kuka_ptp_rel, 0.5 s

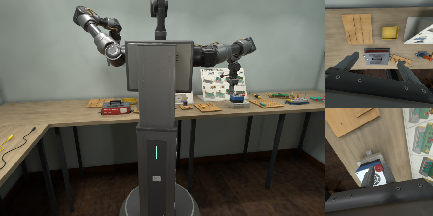R joints 104 51 -131 73 -64 17 -165, 548 -534 913, 0 0 -100, 99 13 0, 27. L joints -35 135 42 114 -71 31 149, 456 378 1138, 0 0 -100, 0 -100 0, 110. Torso joints 757. Base. Camera -1122 -106 1356, 94 8 -34, 8 -100 0

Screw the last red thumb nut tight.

R: PTP_REL {A1 -0.48, A2 0.19, A3 1.20, A4 -0.17, A5 -0.81, A6 -0.56, A7 5.21}
R: GRIP(0.0)
